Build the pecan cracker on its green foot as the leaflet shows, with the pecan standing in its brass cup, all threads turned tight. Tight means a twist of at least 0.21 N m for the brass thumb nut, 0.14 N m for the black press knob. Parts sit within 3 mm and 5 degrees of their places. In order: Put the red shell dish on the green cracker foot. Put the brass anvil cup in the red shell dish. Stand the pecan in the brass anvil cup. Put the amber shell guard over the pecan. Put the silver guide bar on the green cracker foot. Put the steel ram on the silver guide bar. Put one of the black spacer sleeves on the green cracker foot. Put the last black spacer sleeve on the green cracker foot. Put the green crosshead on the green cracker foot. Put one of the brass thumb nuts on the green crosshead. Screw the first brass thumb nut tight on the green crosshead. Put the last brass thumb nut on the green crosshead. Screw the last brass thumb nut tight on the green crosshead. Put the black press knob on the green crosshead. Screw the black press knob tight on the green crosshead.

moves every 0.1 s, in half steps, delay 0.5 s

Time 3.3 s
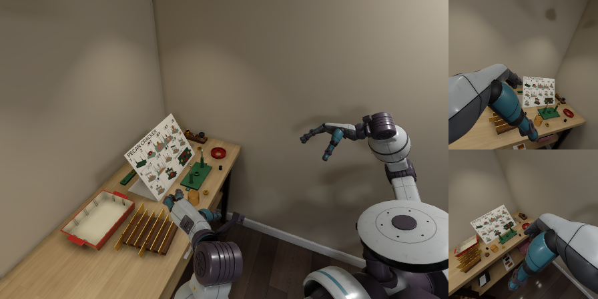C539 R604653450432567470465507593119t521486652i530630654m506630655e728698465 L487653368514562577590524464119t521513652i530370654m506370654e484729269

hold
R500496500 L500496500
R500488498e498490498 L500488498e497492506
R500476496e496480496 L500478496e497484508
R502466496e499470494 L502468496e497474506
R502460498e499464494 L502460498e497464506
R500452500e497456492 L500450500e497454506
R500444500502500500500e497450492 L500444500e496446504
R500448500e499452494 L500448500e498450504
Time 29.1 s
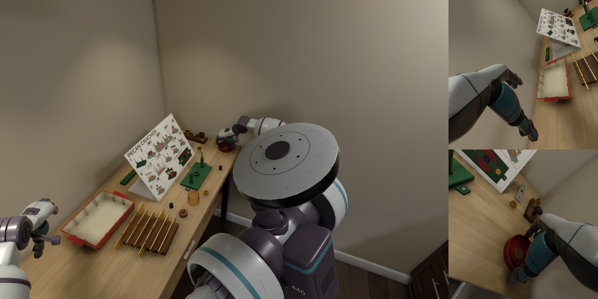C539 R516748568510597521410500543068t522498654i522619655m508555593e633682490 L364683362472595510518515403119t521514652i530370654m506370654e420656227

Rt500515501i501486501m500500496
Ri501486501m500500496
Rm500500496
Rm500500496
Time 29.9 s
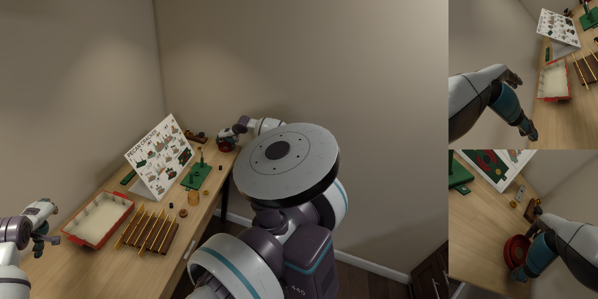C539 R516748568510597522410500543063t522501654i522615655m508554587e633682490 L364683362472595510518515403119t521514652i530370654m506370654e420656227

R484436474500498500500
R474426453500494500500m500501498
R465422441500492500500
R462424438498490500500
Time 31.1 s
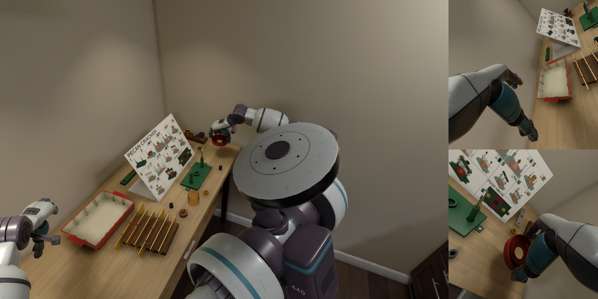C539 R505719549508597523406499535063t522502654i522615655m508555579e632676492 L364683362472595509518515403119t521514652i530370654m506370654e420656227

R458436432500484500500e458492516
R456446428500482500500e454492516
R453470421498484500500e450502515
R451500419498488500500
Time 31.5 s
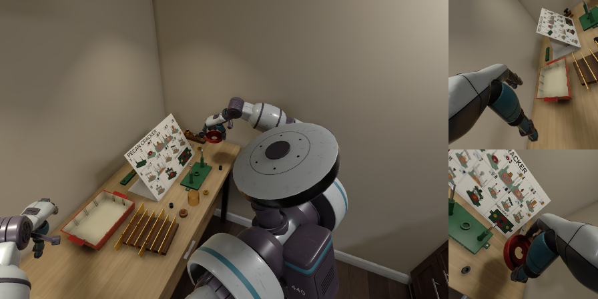C539 R496703535506597523404499528063t522502654i522615655m508555579e627675494 L364684362472595509518515403119t521514652i530370654m506370654e420656227

R458538430
R467568445500498500500
R478590460
R484596472
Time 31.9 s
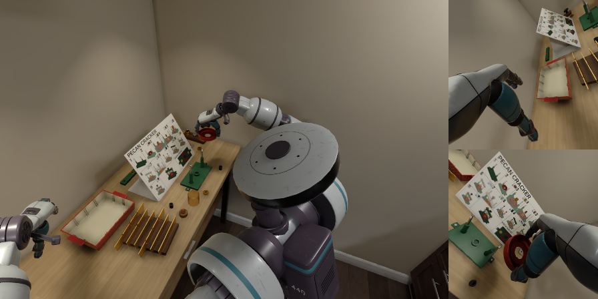C539 R487689520503597524401499517063t522502654i522615655m508555579e618674498 L364683362472595509518515403119t521514652i530370654m506370654e420656227

R492600483
R493602487e513532487
R495602491e513530487
R497596494e511528489
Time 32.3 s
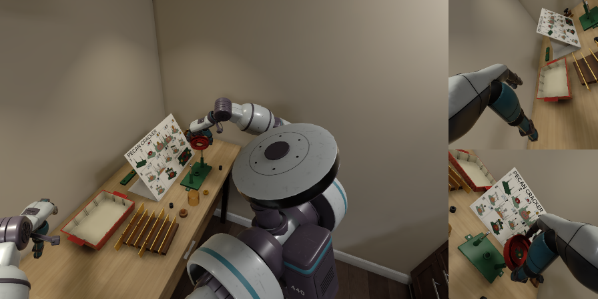C539 R477696505503597524401500512063t522502654i522615655m508555579e610679499 L364684362472595509518515403119t521514652i530370654m506370654e420656227

R500580496
R500558498
R500534500
R500518500
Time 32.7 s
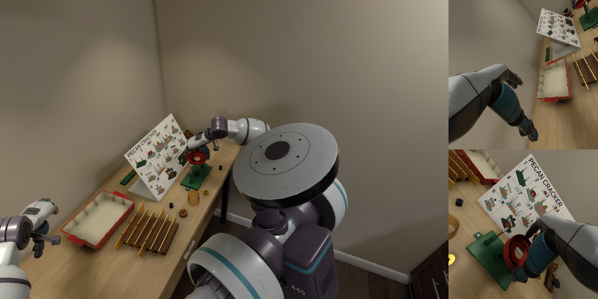C539 R475718500503597524401500512063t522502654i522615655m508555579e611687497 L364683362472595510518515403119t521514652i530370654m506370654e420656227

R500506500
R500502498
hold
hold
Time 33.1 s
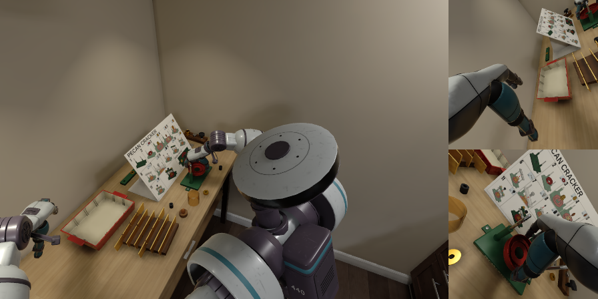C539 R474736500503597524401500512063t522502654i522615655m508555579e612693495 L364683362472595510518515403119t521514652i530370654m506370654e420656227

hold
R500502500
R498506500498500500500
R498508500
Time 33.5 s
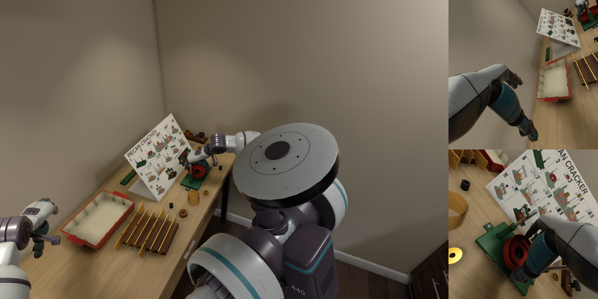C539 R474738500502597524401500512063t522502654i522615655m508555579e613694494 L364683362472595510518515403119t521514652i530370654m506370654e420656227

R498508500
R500506500
R500506500
R500506500
R500506500
R500506500
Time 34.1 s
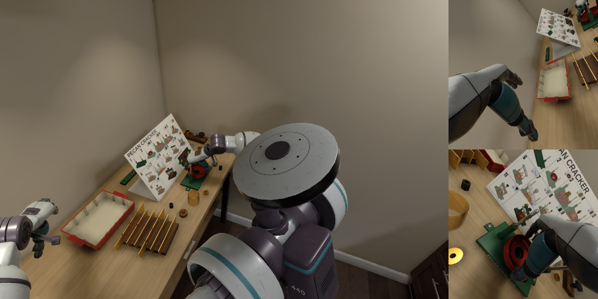C539 R474739500502597523401500512063t522502654i522615655m508555579e612694494 L364683362472595510518515403119t521514652i530370654m506370654e420656227

R500508500
R502510500
R502508500
R500504500
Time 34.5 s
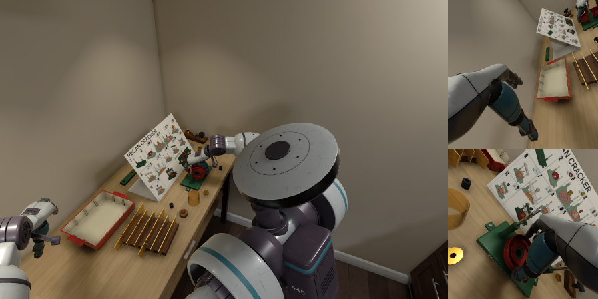C539 R474741500502597523401500512063t522502654i522615655m508555579e612695494 L364683362472595510518515403119t521514652i530370654m506370654e420656227

hold
hold
hold
R500500500t500507501i500493501
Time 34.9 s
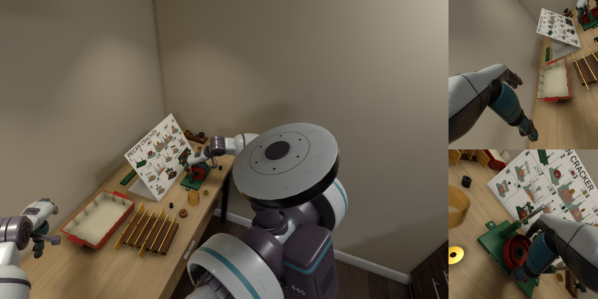C539 R474743500502597523401500512063t522502654i522615655m508555579e613695494 L364684362472595510518515403119t521514652i530370654m506370654e420656227

Rt499500500i500499500
Rt500499500i500501500
hold
Rt500499500i500501500
Ri500501500
Rt500496500i500504500
hold
Rt500497500m500499504
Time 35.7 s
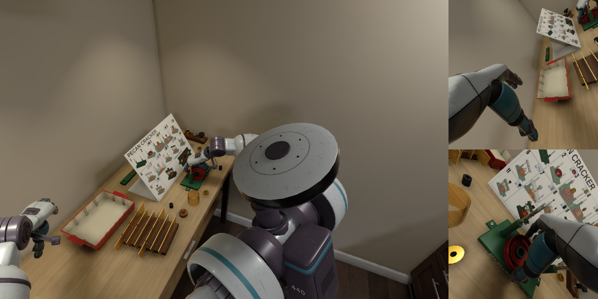C539 R474744500502597523401500512067t521499654i522618655m508555579e613696494 L364683362472595510518515403119t521514652i530370654m506370654e420656227

Rt500498500m500500507
Ri500501500m500501509
Rt500499500m500500508
Rt500499500m500500506
Rm500499505
hold
R500490500
R500474500
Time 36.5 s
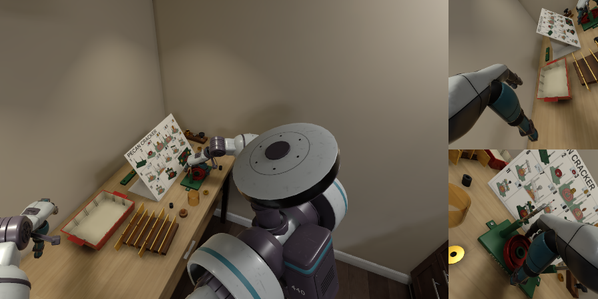C539 R474744500502597523401500512073t521494653i522622655m508555585e613696494 L364684362472595510518515403119t521514652i530370654m506370654e420656227

R500448500
R500420502
R497398506
R497392510e484458517
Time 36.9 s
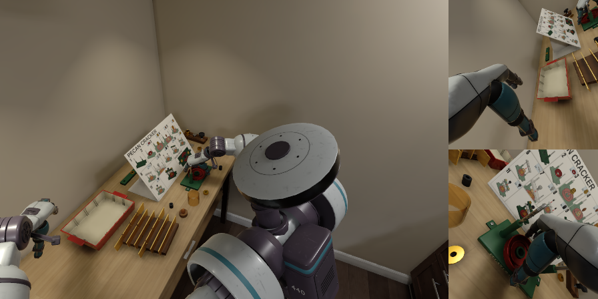C539 R474744500502597523401500512074t521493653i521622655m508554592e613696494 L364684362472595510518515403119t521514652i530370654m506370654e420656227

R494392522
R491396533
R488406543500502500500t500503500i500497500
R487420557500506504500t500506500i500494500
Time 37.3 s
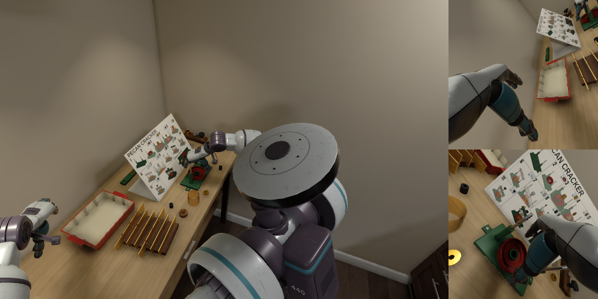C539 R474733500502597523401499512074t521493653i521622655m508554593e612692495 L364683362472595510518515403119t521514652i530370654m506370654e420656227

R486440565501512512500t500509500i500491500
R485458573502522520500t500510500i500490500
R484478581504528524500t500510500i500490500e512502497
R482496589504528526500t500510500i500490500e513510495
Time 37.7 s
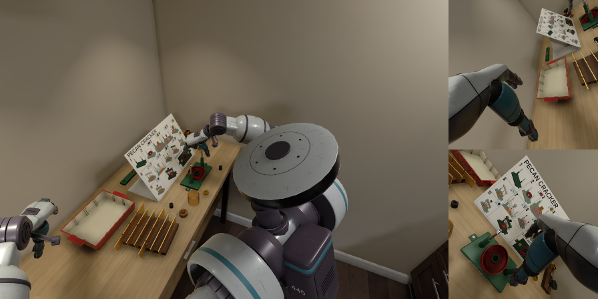C539 R473709504502597523401499511074t521493653i522622655m508554593e608684498 L364683362472595509518515403119t521514652i530370654m506370654e420656227

R479514594504526526500t500510500i500490500e509520493
R477528598504526526500t500509500i500490500e503528492
R477538600502526520500t500509500i500490500
R475544600497526512500t500509500i500490500
